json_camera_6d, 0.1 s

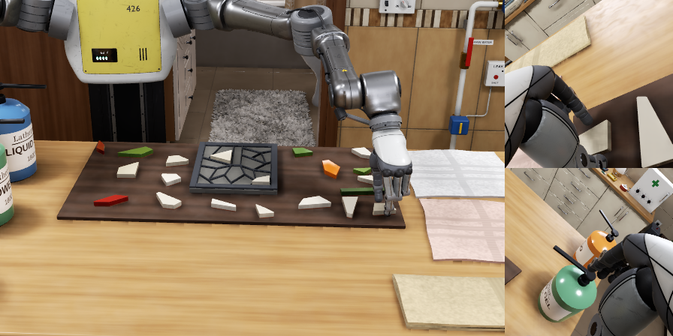R -529 -252 1466, -1 90 43, 13 43 -89, 104, tips 9 -10 133, 25 112 135, 7 113 135, -11 113 131. L 267 71 1489, -2 90 44, -21 -43 88, 24, tips 14 -23 134, 17 -79 135, 7 -47 80, -11 -44 71. Base. Camera 733, 1 -90 -43
{"right": {"position": [-0.529, -0.252, 1.466], "rotation": [0.991, -0.045, 0.128, 0.135, 0.431, -0.892], "gripper": 0.104, "thumb": [0.009, -0.010, 0.133], "index": [0.025, 0.112, 0.135], "middle": [0.007, 0.113, 0.135], "ring": [-0.011, 0.113, 0.131]}, "left": {"position": [0.267, 0.071, 1.489], "rotation": [-0.978, 0.077, -0.193, -0.207, -0.429, 0.879], "gripper": 0.024, "thumb": [0.014, -0.023, 0.134], "index": [0.017, -0.079, 0.135], "middle": [0.007, -0.047, 0.080], "ring": [-0.011, -0.044, 0.071]}, "base": [0.000, 0.000, 0.000]}

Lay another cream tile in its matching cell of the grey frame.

{"right": {"position": [-0.529, -0.252, 1.466], "rotation": [0.991, -0.046, 0.127, 0.135, 0.431, -0.892], "gripper": 0.104, "thumb": [0.009, -0.010, 0.133], "index": [0.025, 0.112, 0.135], "middle": [0.007, 0.113, 0.135], "ring": [-0.011, 0.113, 0.131]}, "left": {"position": [0.267, 0.075, 1.491], "rotation": [-0.978, 0.078, -0.192, -0.207, -0.428, 0.880], "gripper": 0.017, "thumb": [0.015, -0.028, 0.134], "index": [0.017, -0.074, 0.135], "middle": [0.006, -0.047, 0.080], "ring": [-0.011, -0.044, 0.071]}, "base": [0.000, 0.000, 0.000]}
